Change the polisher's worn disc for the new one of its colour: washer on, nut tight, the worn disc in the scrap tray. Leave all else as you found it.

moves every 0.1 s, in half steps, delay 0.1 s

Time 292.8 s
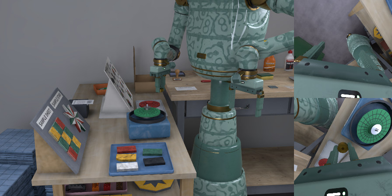C517 R513613639501600500444501417030e530575707 L588604539499600500442500581110e656522536

R444498414499468502500
R448500418499470502500
R458506434497474500500
R470514452497480500500e504494449
R480520471e525502461
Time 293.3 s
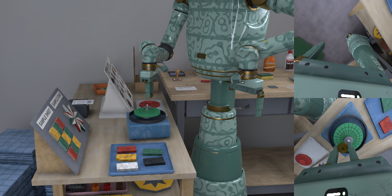C517 R501615619501600500468501405030e523571687 L588604539499600500442500581110e656522536

R490524484
R497516495
hold
hold
R500500500
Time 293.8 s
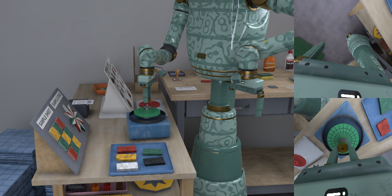C517 R500618617501600500468500405030e526572684 L588604539499600500442500581110e656522536

R500504500500498500500
R498508499
R497508500500500500500
R499508502
R500508500
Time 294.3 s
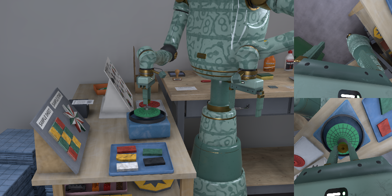C517 R499620617501600500469500405030e527572683 L588604539499600500442499581110e656522536

R500508500
R502508501
R502510501
R500508500
R500508500
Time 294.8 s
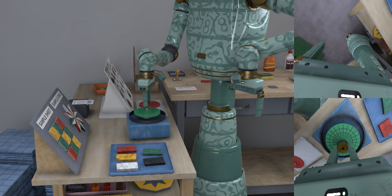C517 R499623617501600500469500405030e529572683 L588604539499600500442499581110e656522536

R500498500
hold
hold
hold
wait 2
R500498500500504500500
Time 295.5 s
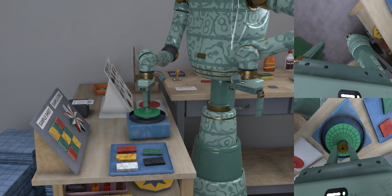C517 R499623617501600500469500405030e529572683 L588604540499600500442499581110e656522536

R500500500500528500500
R500500500500556500500
R500500500500578500500
R500500500500596500500
R500500500500604500500e532502480
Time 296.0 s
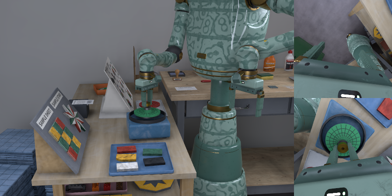C517 R499623617500600500422500437030e536573679 L588604540499600500442500581110e656522536

R500500500498602499500e511500493
R498500499498602499500e503500500
R498500499498602499500e500500500
R498500499498602499500e500500500
R497500500497602500500e499500502
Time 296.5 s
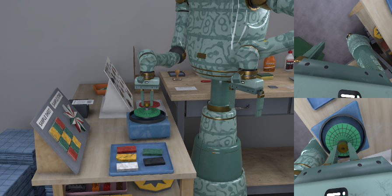C517 R500623617500600500404500529030e538573678 L589604540499600500442499581110e656522536

R497500500497604500500e502500501
R497500500497604500500e501500498
R496500499497602500500e500500500
R496500499497600500500e497500500
R494500501497602500500e500502500
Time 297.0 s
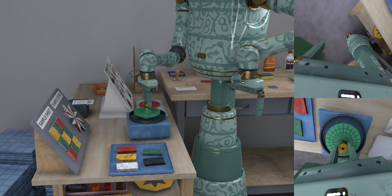C517 R500623617500600501471499596030e538573678 L589604540499600500442499581110e656522536

R496500502497602500500e500502500
R496500502497602500500e499500502
R496500502497602500500e500500500
R495500503497604500500e500500503
R495500503499604502500e502502501
